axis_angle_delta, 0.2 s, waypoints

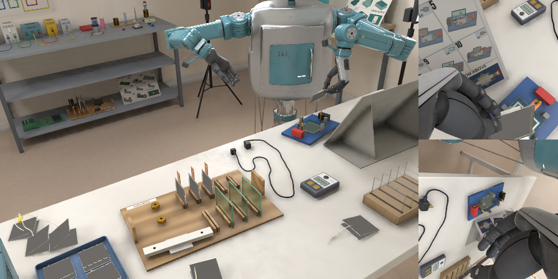R 494 -281 271, 80 42 -43, -59 70 -41, 22, tips 15 29 125, 24 65 125, 6 66 125. L 417 102 192, -25 -50 -83, -72 -48 51, 0, tips 15 -39 124, 24 -52 126, 6 -52 125. Base. Camera 1820 -260 785, -86 -7 -50, -5 100 -6

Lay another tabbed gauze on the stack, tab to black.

right position: 0.0 0.0 0.0; gripper: 2.2; thumb: 0.0 0.0 0.0; index: 0.0 0.0 0.0; middle: 0.0 0.0 0.0
left position: -0.4 -0.4 -4.3; rotation: -0.44 0.54 0.72 26.0; gripper: 0.0; thumb: 0.1 -1.1 -0.4; index: -0.1 0.4 -0.1; middle: 0.0 0.4 -0.2
base: 0.0 0.0 0.0
